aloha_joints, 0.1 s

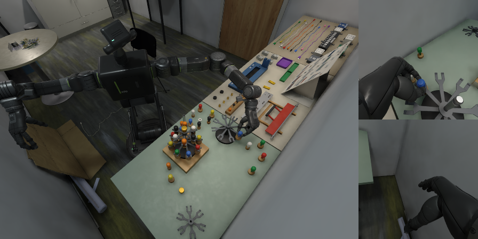R joints 116 89 -68 115 -86 90 -140, 399 -398 280, 3 20 -98, 99 -15 0, 96, tips 15 -12 123, 21 106 124, 4 106 125, -13 107 122, -28 104 102. L joints 90 88 -82 75 114 -53 3, 497 566 102, 10 -43 -90, -97 -26 2, 9, tips 16 -29 124, 15 -62 126, 6 -44 65, -10 -42 57, -21 -41 52. Torso joints 200. Base. Camera 939 182 913, -60 7 -80, 20 98 -6
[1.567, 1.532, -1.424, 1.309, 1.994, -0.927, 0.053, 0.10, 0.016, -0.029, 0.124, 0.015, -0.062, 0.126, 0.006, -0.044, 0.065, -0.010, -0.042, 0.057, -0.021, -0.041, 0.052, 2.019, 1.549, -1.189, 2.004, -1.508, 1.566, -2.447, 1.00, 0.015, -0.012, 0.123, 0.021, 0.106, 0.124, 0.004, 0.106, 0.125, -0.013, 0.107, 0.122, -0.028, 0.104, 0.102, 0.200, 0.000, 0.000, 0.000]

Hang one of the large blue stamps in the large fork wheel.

[1.567, 1.532, -1.424, 1.308, 1.994, -0.928, 0.053, 0.00, 0.016, -0.035, 0.123, 0.016, -0.056, 0.124, 0.006, -0.044, 0.064, -0.010, -0.042, 0.057, -0.021, -0.041, 0.052, 2.019, 1.550, -1.189, 2.004, -1.508, 1.566, -2.447, 1.00, 0.015, -0.012, 0.123, 0.021, 0.106, 0.124, 0.004, 0.106, 0.125, -0.013, 0.107, 0.122, -0.028, 0.104, 0.102, 0.200, 0.000, 0.000, 0.000]
